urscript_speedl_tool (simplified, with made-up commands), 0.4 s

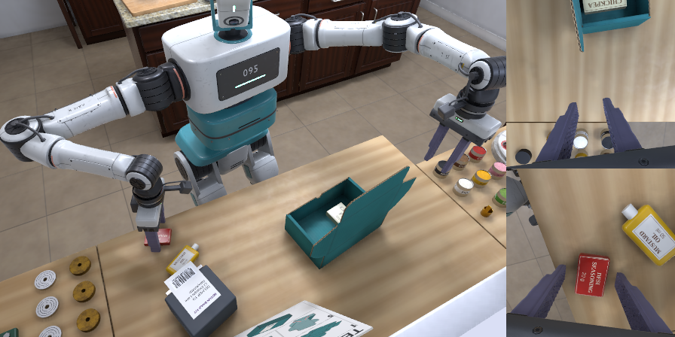R -267 802 470, -11 99 0, 4 0 -100, 78. L 466 639 579, 0 100 0, -56 0 83, 40. Base. Camera 826, -1 75 66, 100 1 0

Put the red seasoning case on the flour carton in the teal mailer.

right: speedl(in_tool([-0.002, 0.000, 0.015, 0.00, 0.00, 0.00]), a=5)
right: rq_move(167)
left: speedl(in_tool([0.000, 0.000, 0.000, 0.00, 0.00, 0.00]), a=5)
left: rq_move(175)
set_base([0.000, 0.000, 0.000])
